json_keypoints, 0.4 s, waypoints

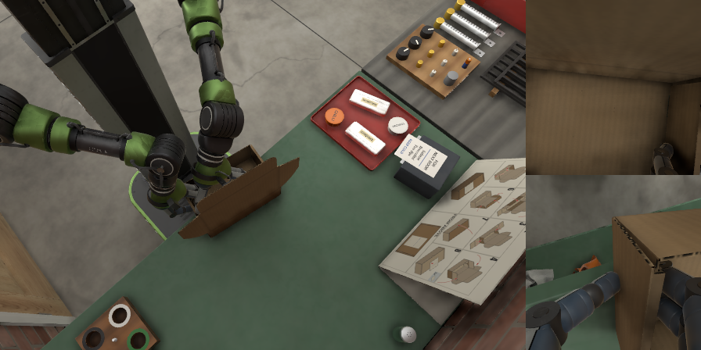R 320 -93 23, 20 18 -96, 12 97 21, 0, tips 0 -2 142, 12 16 145, -12 15 145. L 398 -16 85, 40 -7 -91, -17 -99 0, 126, tips 0 85 140, 12 -84 141, -12 -84 141. Base. Camera 702 -137 989, -30 24 -92, 69 72 -4
{"right": {"points": [295.3, -115.1, 138.7, 318.4, -102.9, 21.2, 320.8, -83.1, 25.5], "thumb": [0.0, -1.7, 142.5], "index": [11.5, 16.2, 144.6], "middle": [-11.5, 15.5, 145.1]}, "left": {"points": [350.0, -8.0, 195.1, 385.5, -88.2, 85.3, 410.1, 55.9, 85.3], "thumb": [0.0, 84.7, 140.1], "index": [11.5, -83.7, 140.8], "middle": [-11.5, -84.2, 140.9]}, "base": [0.0, 0.0, 0.000]}

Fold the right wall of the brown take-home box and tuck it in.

{"right": {"points": [295.2, -115.1, 138.3, 318.2, -102.7, 20.7, 320.6, -83.3, 24.9], "thumb": [0.0, 14.4, 133.5], "index": [11.5, 0.2, 137.6], "middle": [-11.5, -1.2, 138.1]}, "left": {"points": [351.9, -0.6, 176.2, 386.9, -80.8, 66.3, 413.1, 62.9, 66.9], "thumb": [0.0, 84.6, 140.1], "index": [11.5, -84.0, 140.6], "middle": [-11.5, -84.1, 141.0]}}
